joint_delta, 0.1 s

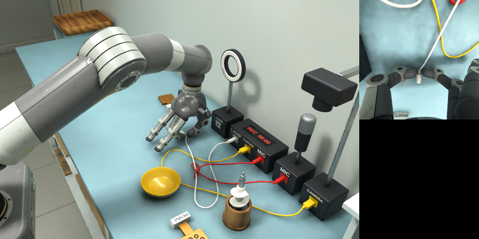R joints 4 55 44 78 -59 81 -170, 638 242 4, -10 -2 -99, -98 -19 10, 11, tips 0 -17 156, 30 124 158, 0 17 160, -30 124 157. Torso joints 622. Base. Camera 317 -575 689, 28 77 -57, 94 -34 0

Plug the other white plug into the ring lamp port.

R499503499499500500500502t500498502i500501499m500500500r500501500 B500500500
